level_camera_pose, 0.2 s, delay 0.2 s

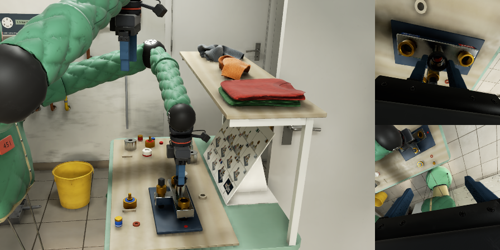R -145 217 1055, 0 100 0, -3 0 -100, 110. L -4 626 1201, 0 100 0, 15 0 -99, 41. Camera 1593, 1 35 94, 100 -3 0
R464554514500600500497500400110 L499656550500600500515500401041

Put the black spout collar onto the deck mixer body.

L499659550500600500515500401038
